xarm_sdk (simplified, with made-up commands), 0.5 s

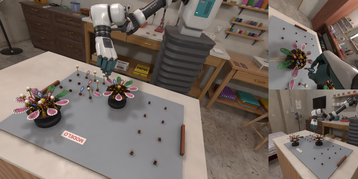R 522 -465 165, 9 -14 -99, 80 60 -1, 6, tips 16 31 124, 16 59 125, 7 44 70, -10 41 63, -22 40 57. Base. Camera 1015 -361 475, -80 5 -60, -7 98 16
arm.set_servo_cartesian([522.0, -465.3, 165.2, -179.4, 9.8, 127.1])
arm.set_gripper_position(53)
arm.move_thumb(15.5, 30.5, 123.9)
arm.move_index(15.7, 59.1, 125.5)
arm.move_middle(6.6, 43.9, 70.1)
arm.move_ring(-10.1, 40.8, 62.8)
arm.move_little(-21.8, 40.0, 56.7)
base.move(0.0, 0.0, 0.0)

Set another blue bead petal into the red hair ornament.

arm.set_servo_cartesian([540.5, -432.2, 164.7, -179.2, 9.9, 149.0])
arm.set_gripper_position(22)
arm.move_thumb(15.1, 32.9, 123.6)
arm.move_index(16.4, 56.7, 124.9)
arm.move_middle(6.6, 43.7, 70.2)
arm.move_ring(-10.1, 40.8, 63.6)
arm.move_little(-21.5, 40.1, 56.6)
